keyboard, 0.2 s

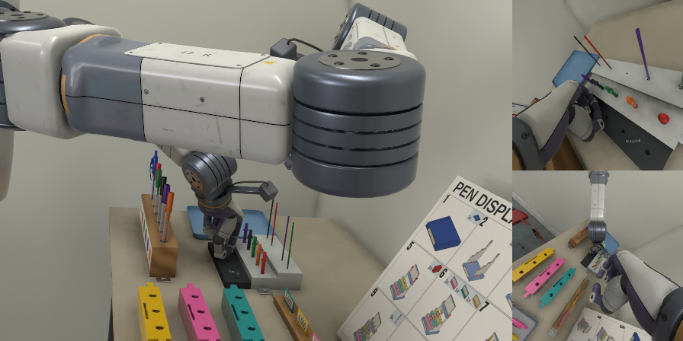R 82 212 894, 0 100 0, -39 0 92, 3, tips 17 34 106, 18 61 108, 6 43 74, -10 40 66, -21 39 59. L -1 457 1173, 0 100 0, -27 0 -96, 0, tips 17 -39 106, 19 -51 108, 6 -43 67, -10 -40 60, -21 -40 55. Camera 1245, 3 23 97, 99 -13 0

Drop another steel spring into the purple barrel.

L> middle 0 -1 -1 ring -1 -1 -1
